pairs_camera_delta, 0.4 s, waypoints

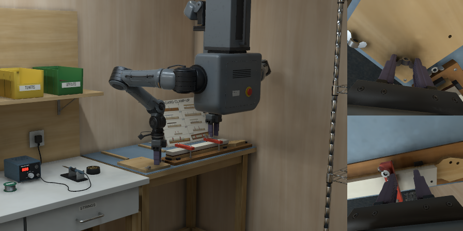R 236 111 2984, -1 99 17, 71 -11 69, 38. L -84 239 2617, -1 99 16, 15 -16 98, 38. Base. Camera 1588, 1 -99 -16

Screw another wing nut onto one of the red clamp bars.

R: position x=-27 y=+2 z=-12 rotation rx=-0.2 ry=-0.2 rz=+0.0 grip=+1 | L: position x=+0 y=+0 z=+0 grip=-10 | base forward=+0 left=+0 turn_left=+0.0
